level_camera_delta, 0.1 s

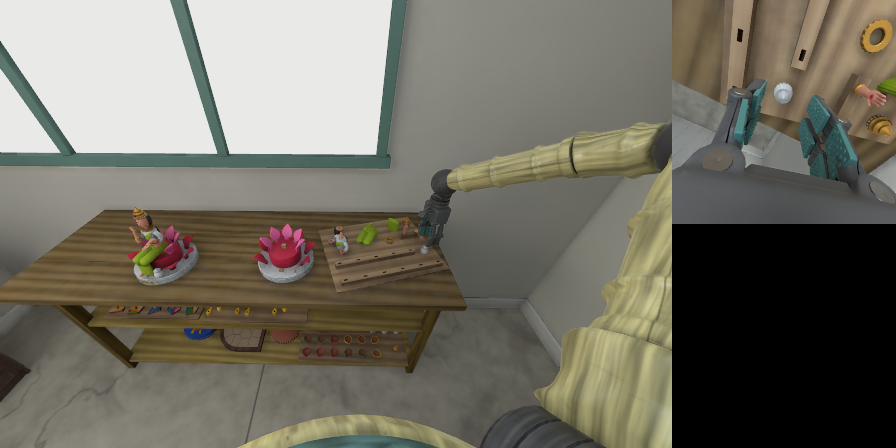R 353 609 703, 0 100 -1, -23 1 97, 50. Base. Head -19 38. Camera 702, 0 61 79, 100 0 0

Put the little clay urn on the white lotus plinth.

R500511500500501500488 B500500500
